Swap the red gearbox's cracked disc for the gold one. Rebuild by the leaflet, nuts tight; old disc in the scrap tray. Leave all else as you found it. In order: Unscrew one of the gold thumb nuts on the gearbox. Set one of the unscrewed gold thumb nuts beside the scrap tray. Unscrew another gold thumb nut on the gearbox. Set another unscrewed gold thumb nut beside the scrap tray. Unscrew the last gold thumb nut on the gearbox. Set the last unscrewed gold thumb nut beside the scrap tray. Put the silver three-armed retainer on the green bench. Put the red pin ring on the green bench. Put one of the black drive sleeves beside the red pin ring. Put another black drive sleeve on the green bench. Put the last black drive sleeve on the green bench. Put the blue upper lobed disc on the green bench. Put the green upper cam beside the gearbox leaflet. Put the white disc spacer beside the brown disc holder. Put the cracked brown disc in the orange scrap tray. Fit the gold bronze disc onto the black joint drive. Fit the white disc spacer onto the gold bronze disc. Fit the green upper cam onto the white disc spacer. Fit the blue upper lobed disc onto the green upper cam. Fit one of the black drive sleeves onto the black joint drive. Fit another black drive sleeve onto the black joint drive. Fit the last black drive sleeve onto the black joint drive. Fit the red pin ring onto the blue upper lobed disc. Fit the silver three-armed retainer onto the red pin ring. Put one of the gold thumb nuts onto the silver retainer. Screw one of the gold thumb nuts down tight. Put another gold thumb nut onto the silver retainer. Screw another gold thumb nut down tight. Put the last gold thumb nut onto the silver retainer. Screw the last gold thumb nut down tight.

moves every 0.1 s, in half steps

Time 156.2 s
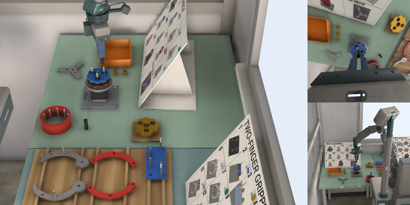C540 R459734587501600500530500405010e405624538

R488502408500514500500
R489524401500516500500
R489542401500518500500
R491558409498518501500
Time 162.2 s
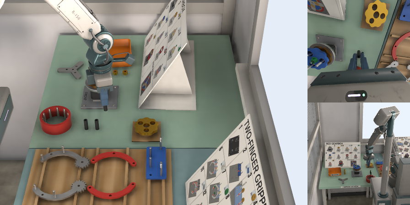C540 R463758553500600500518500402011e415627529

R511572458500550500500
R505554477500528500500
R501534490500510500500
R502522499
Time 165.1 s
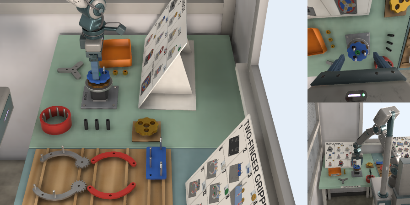C540 R455749588500600499500499400090e407628545

R498544505
R500528500
R502520499
R501512497
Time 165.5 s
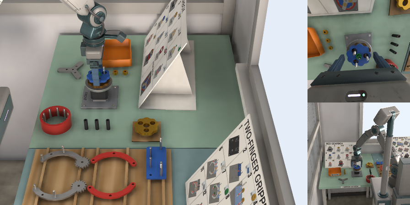C540 R455755588500600500500500400090e410631548

hold
hold
R500498500500498500477
hold
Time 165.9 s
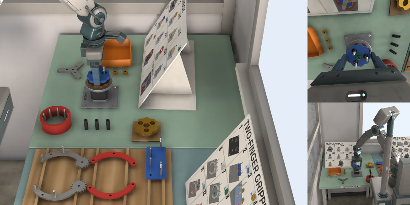C540 R455755588500600500500500400075e410632548

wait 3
R500500500500500500490
hold
hold
R500486500
R500470500
R500454500
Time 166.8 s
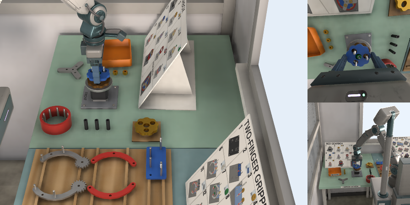C540 R455753588500600500500500400074e409630547

R497444499
R488440500
R473444501
R445462503
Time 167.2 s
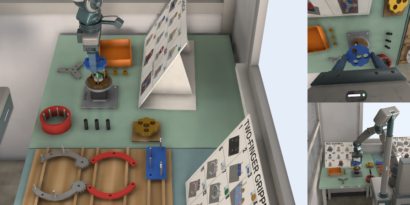C540 R452741588500600500500500400074e403625542

R418482504
R404512505
R408540503
R421566502501500502500
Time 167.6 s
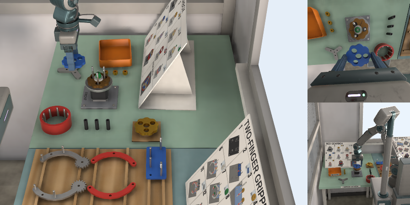C540 R434743589501600500500500400074e394620542

R437582502
R455594502
R469598501
R482590501
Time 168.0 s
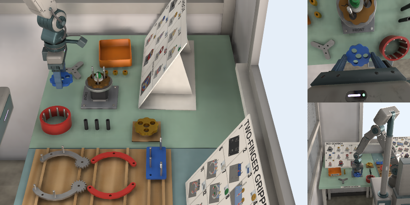C540 R423763589500600500500500400074e398627553

R491578500
R496554500
R497534499
R500520500
